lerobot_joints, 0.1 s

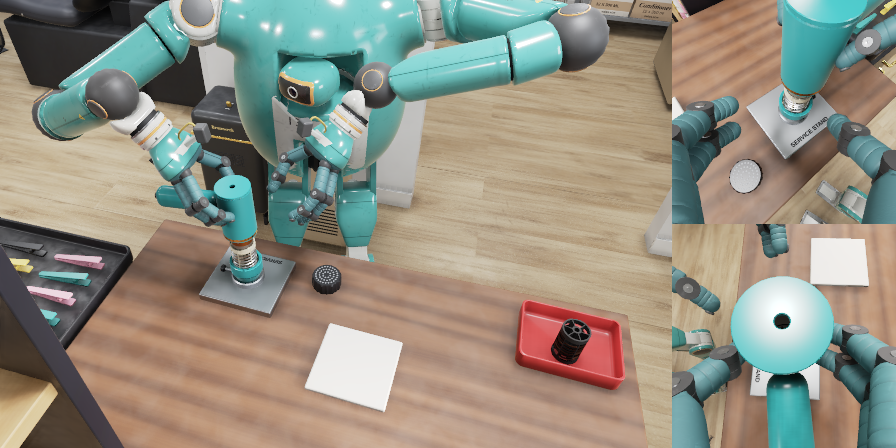R joints 47 59 -13 120 95 -83 69, 428 -149 197, 15 63 -76, 97 -23 0, 49, tips 0 -34 145, 12 34 146, -12 31 146. L joints 106 55 -89 131 -129 43 -27, 407 -56 187, 38 -62 -69, -85 -52 1, 71, tips 0 44 146, 12 -44 147, -12 -44 147. Torso joints 467. Base. Camera 1079 7 763, -73 2 -69, 2 100 1
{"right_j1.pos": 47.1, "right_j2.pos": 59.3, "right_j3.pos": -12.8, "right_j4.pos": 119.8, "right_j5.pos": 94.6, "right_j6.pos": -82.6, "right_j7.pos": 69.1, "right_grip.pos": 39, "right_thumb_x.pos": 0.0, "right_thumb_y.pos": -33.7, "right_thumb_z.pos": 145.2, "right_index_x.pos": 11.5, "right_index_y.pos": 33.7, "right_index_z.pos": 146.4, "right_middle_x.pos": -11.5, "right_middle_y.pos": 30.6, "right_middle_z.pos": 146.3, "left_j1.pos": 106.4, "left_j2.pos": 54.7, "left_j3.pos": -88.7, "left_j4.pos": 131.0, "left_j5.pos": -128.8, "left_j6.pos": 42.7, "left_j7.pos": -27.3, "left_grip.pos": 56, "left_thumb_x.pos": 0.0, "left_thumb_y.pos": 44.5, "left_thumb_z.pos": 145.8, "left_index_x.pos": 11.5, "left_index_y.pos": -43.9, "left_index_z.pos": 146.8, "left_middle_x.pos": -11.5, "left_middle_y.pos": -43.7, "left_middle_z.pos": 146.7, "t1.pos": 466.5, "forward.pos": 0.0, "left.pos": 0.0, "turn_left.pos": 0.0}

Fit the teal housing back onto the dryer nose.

{"right_j1.pos": 43.9, "right_j2.pos": 58.2, "right_j3.pos": -13.6, "right_j4.pos": 119.7, "right_j5.pos": 92.0, "right_j6.pos": -81.2, "right_j7.pos": 67.0, "right_grip.pos": 27, "right_thumb_x.pos": 0.0, "right_thumb_y.pos": -9.3, "right_thumb_z.pos": 137.5, "right_index_x.pos": 11.5, "right_index_y.pos": 11.9, "right_index_z.pos": 140.6, "right_middle_x.pos": -11.5, "right_middle_y.pos": 12.7, "right_middle_z.pos": 141.4, "left_j1.pos": 106.2, "left_j2.pos": 54.6, "left_j3.pos": -88.8, "left_j4.pos": 130.9, "left_j5.pos": -128.9, "left_j6.pos": 42.6, "left_j7.pos": -27.2, "left_grip.pos": 57, "left_thumb_x.pos": 0.0, "left_thumb_y.pos": 44.8, "left_thumb_z.pos": 145.8, "left_index_x.pos": 11.5, "left_index_y.pos": -44.3, "left_index_z.pos": 146.8, "left_middle_x.pos": -11.5, "left_middle_y.pos": -44.1, "left_middle_z.pos": 146.8, "t1.pos": 467.2, "forward.pos": 0.0, "left.pos": 0.0, "turn_left.pos": 0.0}
